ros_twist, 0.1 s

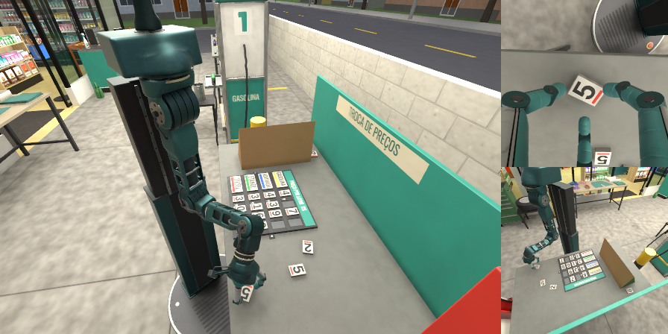R 363 -11 43, 0 0 -100, -51 86 0, 58, tips 0 -38 153, 32 19 152, -32 19 152. Base. Camera 674 -216 819, -63 50 -60, 63 77 -2

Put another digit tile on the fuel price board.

twist: {linear: {x: 0.001, y: 0.004, z: -0.055}, angular: {x: 0.00, y: 0.01, z: 0.05}}
gripper: {position: 0.058}
thumb: {thumb_x: 0.000, thumb_y: 0.000, thumb_z: 0.000}
index: {index_x: 0.000, index_y: 0.000, index_z: 0.000}
middle: {middle_x: 0.000, middle_y: 0.000, middle_z: 0.000}
cmd_vel: {linear: {x: 0.000, y: 0.000}, angular: {z: 0.00}}
